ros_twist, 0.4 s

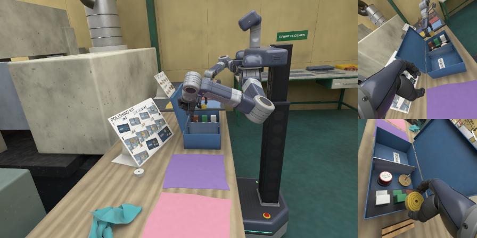R 361 -120 148, 0 -1 -100, 58 82 -1, 52, tips 15 11 124, 24 78 125, 6 79 125, -10 42 56, -22 41 51. L 384 411 269, 6 -17 -98, -32 93 -18, 36, tips 15 -21 124, 24 -72 125, 6 -72 126, -10 -40 66, -22 -39 59. Base. Camera 256 1344 603, 18 -92 -35, -98 -17 -8

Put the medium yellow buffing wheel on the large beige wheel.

right_twist: {linear: {x: 0.026, y: 0.170, z: -0.020}, angular: {x: -0.01, y: 0.01, z: -0.02}}
right_gripper: {position: 0.037}
right_thumb: {thumb_x: 0.000, thumb_y: 0.000, thumb_z: 0.000}
right_index: {index_x: 0.000, index_y: 0.000, index_z: 0.000}
right_middle: {middle_x: 0.000, middle_y: 0.000, middle_z: 0.000}
right_ring: {ring_x: 0.000, ring_y: 0.000, ring_z: 0.000}
right_little: {little_x: 0.000, little_y: 0.000, little_z: 0.000}
left_twist: {linear: {x: 0.001, y: 0.001, z: -0.001}, angular: {x: 0.00, y: 0.00, z: 0.00}}
left_gripper: {position: 0.036}
left_thumb: {thumb_x: 0.000, thumb_y: 0.000, thumb_z: 0.000}
left_index: {index_x: 0.000, index_y: 0.000, index_z: 0.000}
left_middle: {middle_x: 0.000, middle_y: 0.000, middle_z: 0.000}
left_ring: {ring_x: 0.000, ring_y: 0.000, ring_z: 0.000}
left_little: {little_x: 0.000, little_y: 0.000, little_z: 0.000}
cmd_vel: {linear: {x: 0.000, y: 0.000}, angular: {z: 0.000}}
